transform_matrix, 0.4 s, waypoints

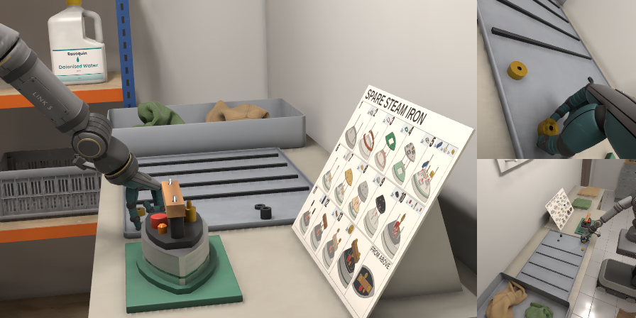R 465 214 18, 0 0 -100, 86 50 0, 13, tips 13 21 105, 13 57 105, 5 37 63. Base. Camera 453 -1154 467, 14 96 -24, 99 -15 -4
matrix: -0.503 0.864 0.003 0.465 0.864 0.503 0.001 0.214 -0.001 0.003 -1.000 0.018; gripper: 0.013; thumb: 0.013 0.021 0.105; index: 0.013 0.057 0.105; middle: 0.005 0.037 0.063
base: 0.000 0.000 0.000

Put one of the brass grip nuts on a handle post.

matrix: -0.503 0.864 0.003 0.466 0.864 0.503 0.001 0.214 -0.001 0.003 -1.000 0.018; gripper: 0.000; thumb: 0.014 0.033 0.102; index: 0.015 0.046 0.103; middle: 0.005 0.037 0.060
